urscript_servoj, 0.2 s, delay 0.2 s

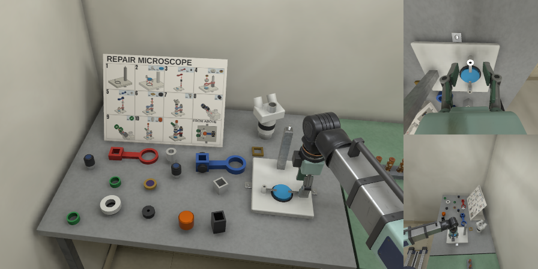R joints 69 90 72 80 0 -89 108, 273 -574 70, 1 -2 -100, -6 100 -2, 52. Torso joints 587. Base. Camera 486 142 891, 9 -73 -67, -99 -12 1
servoj([1.2011, 1.5717, 0.072, 0.080, 0.0002, -1.5536, 1.8809])
rq_move(117)
set_torso([0.587])
set_base([0.000, 0.000, 0.0000])

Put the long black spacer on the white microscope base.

servoj([1.0556, 1.6070, 0.049, 0.056, -0.0556, -1.4120, 1.5346])
set_base([0.000, 0.000, 0.0001])
